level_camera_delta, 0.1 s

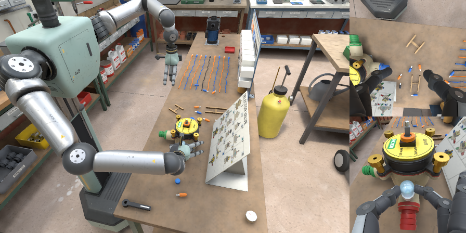R 3 744 644, 14 50 85, 99 0 -16, 19, tips 0 -20 144, 23 93 137, 0 17 146, -23 94 136. L -36 573 1019, 0 100 0, 23 0 97, 57, tips 0 38 145, 23 -103 129, 0 -36 147, -23 -103 129. Base. Camera 857, -3 65 76, 100 5 0

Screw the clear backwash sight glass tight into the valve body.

R497498500500525500485t500511497i500497502m500487495r500496503 L499499499500500500501t500500500i500500500m500500500r500500501 B500500500
